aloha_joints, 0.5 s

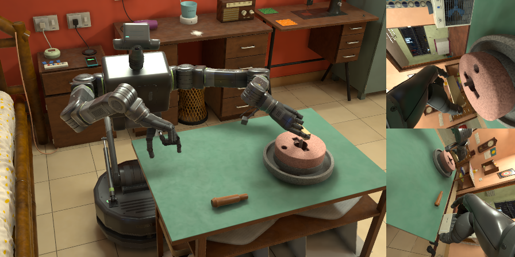R joints 117 9 -53 52 -92 81 126, 700 2 208, 40 6 -91, 1 100 7, 50, tips 15 2 124, 15 91 125, 6 43 74, -10 40 66, -21 39 60. L joints 120 62 -84 93 33 -91 6, 623 527 161, -5 82 -57, -100 -7 -2, 57, tips 15 1 125, 15 -96 126, 6 -45 62, -10 -43 56, -22 -41 51. Torso joints 92. Base. Camera 1771 -212 1015, -80 23 -55, 26 96 2
[2.096, 1.087, -1.465, 1.627, 0.577, -1.591, 0.112, 0.59, 0.015, 0.001, 0.125, 0.015, -0.096, 0.126, 0.006, -0.045, 0.062, -0.010, -0.043, 0.056, -0.022, -0.041, 0.051, 2.034, 0.164, -0.923, 0.910, -1.605, 1.413, 2.206, 0.52, 0.015, 0.002, 0.124, 0.015, 0.091, 0.125, 0.006, 0.043, 0.074, -0.010, 0.040, 0.066, -0.021, 0.039, 0.060, 0.092, 0.000, 0.000, 0.000]

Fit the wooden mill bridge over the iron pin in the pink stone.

[2.065, 1.078, -1.485, 1.611, 0.539, -1.555, 0.116, 0.44, 0.017, -0.026, 0.126, 0.016, -0.068, 0.126, 0.007, -0.045, 0.062, -0.011, -0.043, 0.056, -0.021, -0.041, 0.052, 2.036, 0.164, -0.923, 0.909, -1.605, 1.414, 2.206, 0.52, 0.015, 0.003, 0.125, 0.015, 0.091, 0.125, 0.006, 0.043, 0.074, -0.010, 0.040, 0.065, -0.021, 0.039, 0.060, 0.092, 0.000, 0.000, 0.000]
